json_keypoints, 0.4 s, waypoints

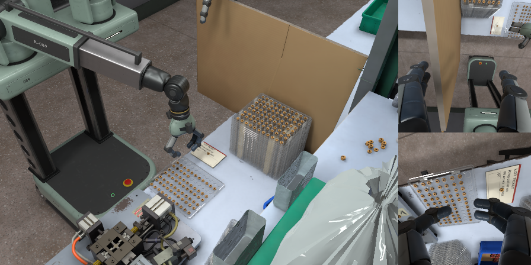R 645 17 80, 17 -7 -98, 17 98 -4, 36, tips 0 -30 130, 12 23 131, -12 24 130. L 523 323 425, 0 0 -100, 0 -100 0, 126, tips 0 75 145, 12 -74 147, -12 -74 147. Camera 1249 -600 1034, -47 53 -71, 75 66 -1
{"right": {"points": [625.1, 24.9, 197.7, 640.0, -11.0, 80.7, 649.9, 44.6, 78.6], "thumb": [0.0, -30.4, 129.7], "index": [11.5, 22.8, 130.6], "middle": [-11.5, 23.6, 130.5]}, "left": {"points": [522.6, 323.1, 545.0, 522.5, 250.0, 425.0, 522.6, 396.1, 425.0], "thumb": [0.0, 75.2, 145.4], "index": [11.5, -74.1, 146.5], "middle": [-11.5, -74.1, 146.5]}}

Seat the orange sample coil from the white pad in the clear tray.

{"right": {"points": [640.0, 59.5, 194.7, 655.9, 34.3, 76.4, 657.3, 79.2, 75.5], "thumb": [0.0, -22.4, 129.4], "index": [11.5, 20.1, 130.4], "middle": [-11.5, 19.2, 130.4]}, "left": {"points": [522.5, 322.9, 545.1, 522.5, 249.8, 425.1, 522.5, 395.9, 425.1]}}
